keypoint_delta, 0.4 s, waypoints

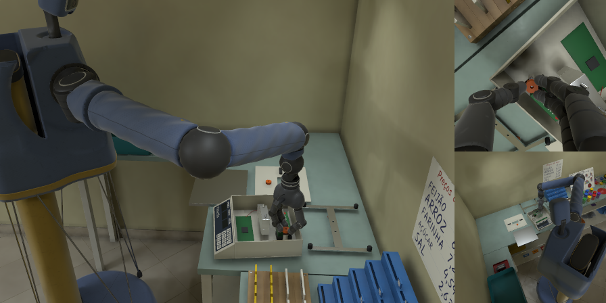R 199 961 1167, 0 100 0, -73 0 68, 12, tips 0 -18 175, 15 16 178, -15 17 177. Base. Camera 1048, 0 49 87, 100 1 0

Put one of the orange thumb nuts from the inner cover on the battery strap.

R499500500478500501523500497t500510496i500493498m500492497 B500500500
